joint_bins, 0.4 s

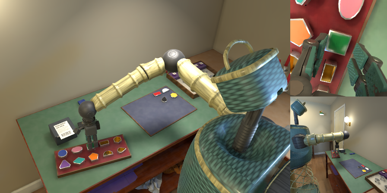R joints 98 10 67 92 98 69 9, 713 151 68, 0 0 -100, 93 -36 0, 47. Torso joints 643. Camera -117 576 1156, 55 -53 -65, -67 -75 4

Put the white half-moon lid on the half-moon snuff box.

134 165 126 147 126 130 102 92 128
